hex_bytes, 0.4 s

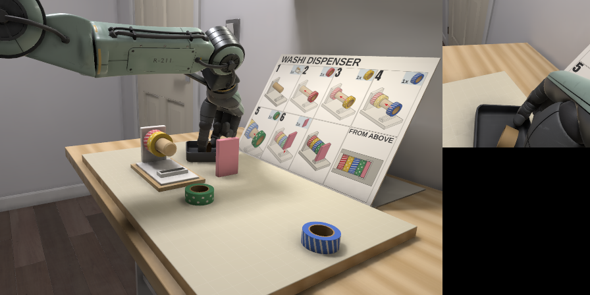R -25 213 800, -24 97 10, 38 0 92, 27, tips 20 24 149, 20 89 150, 8 52 89, -13 48 79. Camera 263, 1 27 96, 100 -3 0

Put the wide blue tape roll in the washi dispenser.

77069359282571E898B9B8007D780080182A801800800800800800800
